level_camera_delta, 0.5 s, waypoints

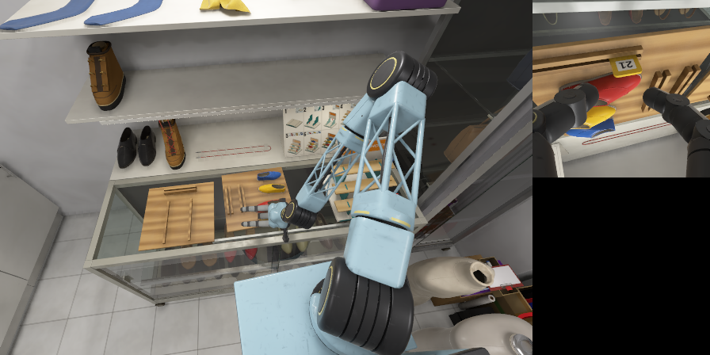R 20 961 509, -34 84 43, -94 -28 -19, 45, tips 0 -35 176, 30 122 159, 0 33 178, -30 124 157. Base. Head -12 53. Camera 1960, 0 80 60, 100 0 0

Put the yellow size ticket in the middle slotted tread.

R493502497502500500499t500500500i500504496m500500500r500499501 B500500500
